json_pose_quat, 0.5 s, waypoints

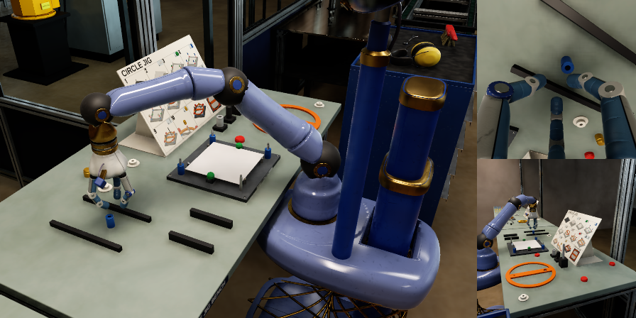R 475 380 69, -1 0 -100, 100 -2 -1, 32, tips 0 -24 147, 21 12 146, -20 12 147. Base. Camera -184 1050 747, 36 -77 -53, -90 -43 0
{"arm": {"position": [0.475, 0.380, 0.069], "rotation": [0.002, -0.713, -0.701, 0.005], "gripper": 0.032, "thumb": [0.000, -0.024, 0.147], "index": [0.021, 0.012, 0.146], "middle": [-0.020, 0.012, 0.147]}, "base": [0.000, 0.000, 0.000]}

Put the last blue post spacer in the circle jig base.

{"arm": {"position": [0.480, 0.404, 0.067], "rotation": [0.001, -0.716, -0.698, 0.001], "thumb": [0.000, -0.023, 0.147]}}
